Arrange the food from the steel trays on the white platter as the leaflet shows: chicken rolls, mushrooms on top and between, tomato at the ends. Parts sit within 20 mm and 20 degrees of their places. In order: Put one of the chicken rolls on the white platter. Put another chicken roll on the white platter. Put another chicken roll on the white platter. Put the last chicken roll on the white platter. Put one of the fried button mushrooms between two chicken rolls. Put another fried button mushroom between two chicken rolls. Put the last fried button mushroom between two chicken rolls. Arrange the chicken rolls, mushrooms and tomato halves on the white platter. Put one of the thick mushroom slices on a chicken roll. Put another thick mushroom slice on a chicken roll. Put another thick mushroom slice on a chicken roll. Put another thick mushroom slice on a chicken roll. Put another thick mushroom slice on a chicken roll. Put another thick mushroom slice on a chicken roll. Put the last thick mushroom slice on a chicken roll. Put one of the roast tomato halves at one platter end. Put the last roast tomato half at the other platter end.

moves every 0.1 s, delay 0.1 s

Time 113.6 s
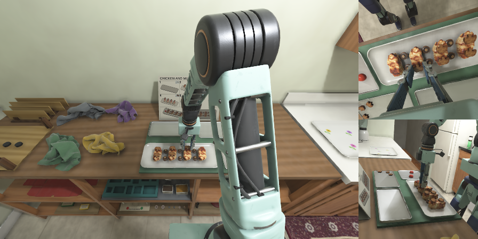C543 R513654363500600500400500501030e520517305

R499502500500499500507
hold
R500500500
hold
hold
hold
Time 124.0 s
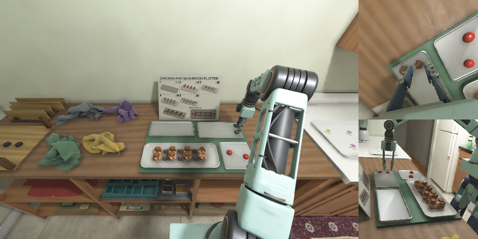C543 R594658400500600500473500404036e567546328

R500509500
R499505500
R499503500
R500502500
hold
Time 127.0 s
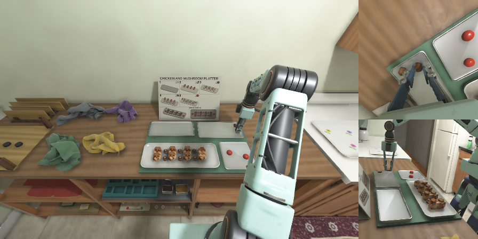C543 R594659399500600500469500405026e566544327

R472479483500539500500
R468488481500542500500
R469494481499543501500
R469498481499543501500
R470500482499543500500
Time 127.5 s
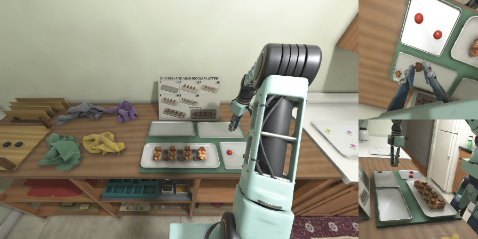C543 R579646391500600501414501450026e553530320

R471500482499542500500
R472500482499542501500
R472500483500542501500
R471500483500543500500e471491491
R470500482499543500500
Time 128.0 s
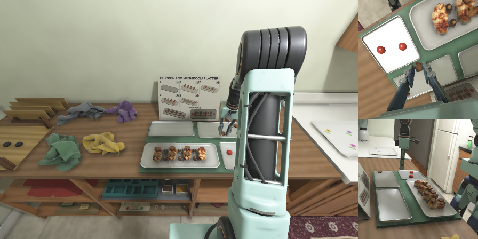C543 R563646381500600501404500527026e539523315

R470500481499542500500
R469501480500542500500
R466500479500542500500
R463502477499541501500
R464504478499537501500
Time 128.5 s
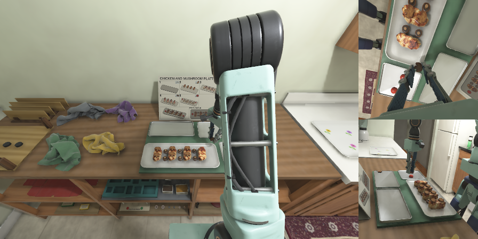C543 R546647370500600501452500588026e524518308

R471508482500525500500
R480509488500511500500
R491506494
hold
hold
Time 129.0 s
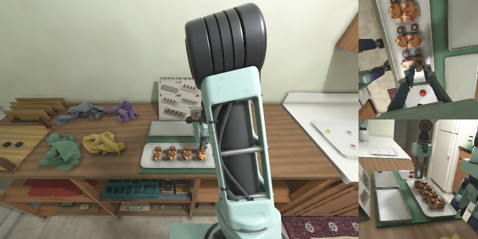C543 R533650362500600500488500599026e516517303

R500500501
R500501501
R500506500
R500510500
R500510500
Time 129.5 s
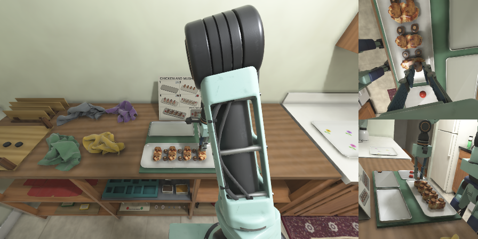C543 R533652362500600500488500599026e516517304

R500507500
R499504500
R499502500500500500506
R500501500
hold
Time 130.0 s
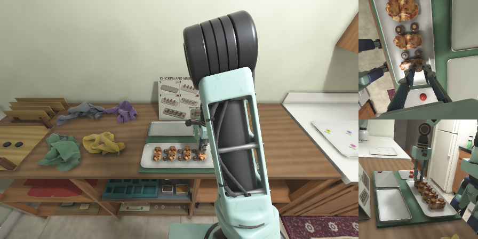C543 R533654362500600500488500599026e516519306

hold
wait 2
R500493500
R502486502500500500509
R511481510500499500500
R524480519
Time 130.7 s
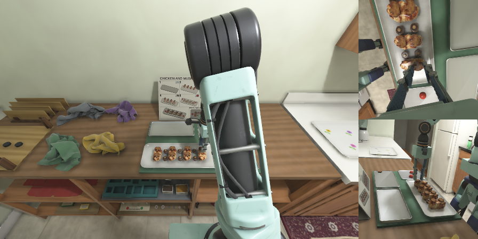C543 R533653362500600500488500599032e516518304

R538487530500499500500
R547494539500498500500
R552499543500497500500
R552500542500497500500
R551500542500497500500
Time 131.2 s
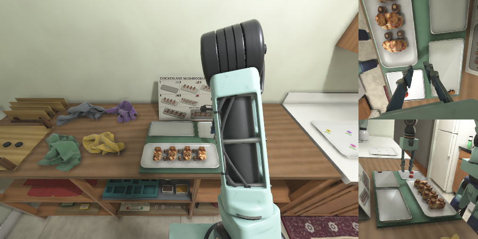C543 R554645379500600500484500599040e525524314

R551500543501497500500
R551501542501498500500
R551502541501498499500
R549509541501498499500
R546517539502498500500
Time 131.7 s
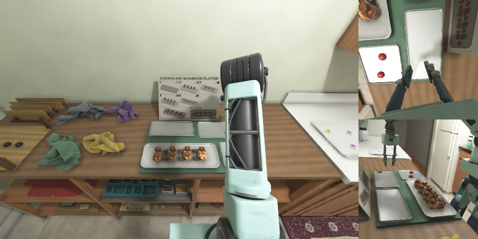C543 R581646402500600499480501598041e541542332

R532526527502498500500
R516528513
R504519506
R500509503
hold
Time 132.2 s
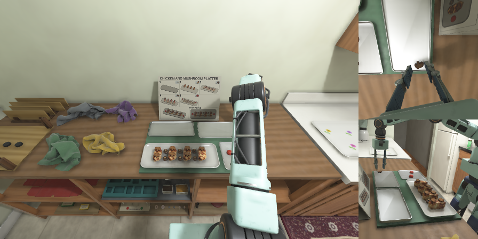C543 R596657414500600499477501597041e555563340

hold
hold
hold
R500507500500500500496
R500513500
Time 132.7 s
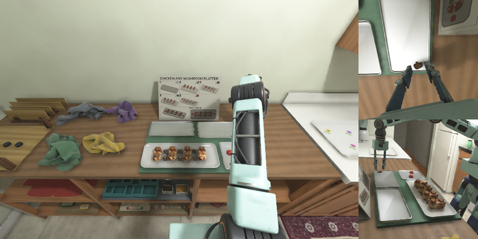C543 R596658414500600500477500597041e554562340

R500514500
R500509500
R500505500
R500503500
hold
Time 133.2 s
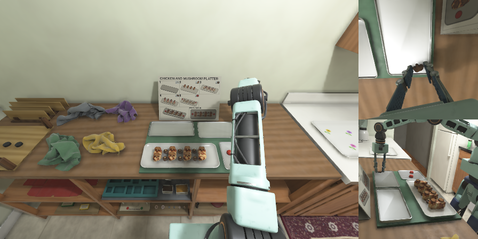C543 R596663414500600500477500597037e555565341

R500501500500500500493
hold
hold
hold
hold
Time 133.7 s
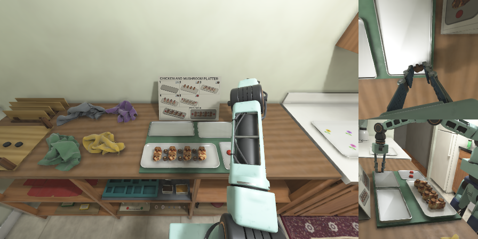C543 R596663414500600500477500597030e555565341

hold
R500492500
R500483499
R496472496500496500500
R490465490500492500500e486471492
R476468478500486500500e475456484
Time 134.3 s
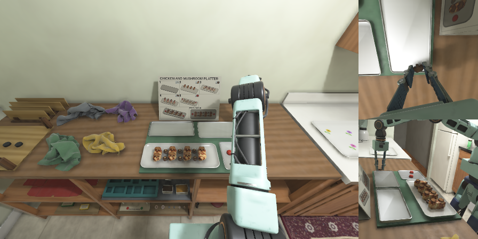C543 R595657413500600500475500597030e554561340

R463477465500480500500
R456488457499476500500
R455496455499475500500
R454500455499473500500
R453500455499472500500
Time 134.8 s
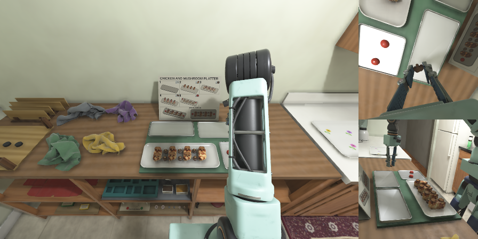C543 R577646395500600501442499581030e540534326

R454500455499472500500
R454500455498473500500
R455499456498475500500
R455500456499476500500
R457502457499480500500
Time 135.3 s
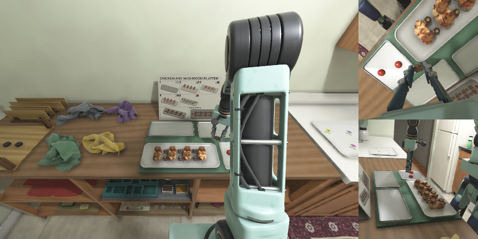C543 R551646371500600501409500542030e532518308

R460504460499484500500
R470507472499490501500
R482510483
R492507493
hold
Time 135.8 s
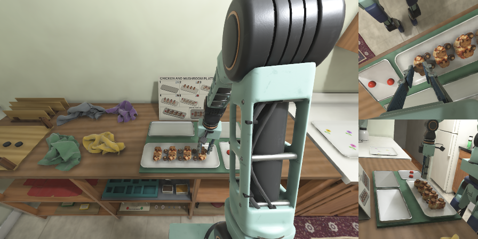C543 R534649353500600501402500518030e528512297

hold
hold
R500506500
R500511500
R500511500
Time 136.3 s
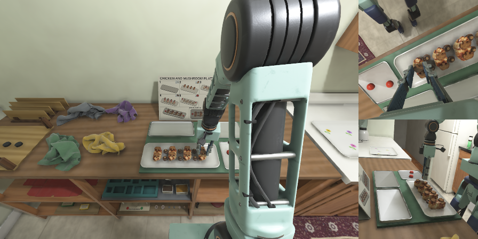C543 R533651353500600500402500519030e527512298

R500507500
R500504500
R500502500500500500506
hold
hold
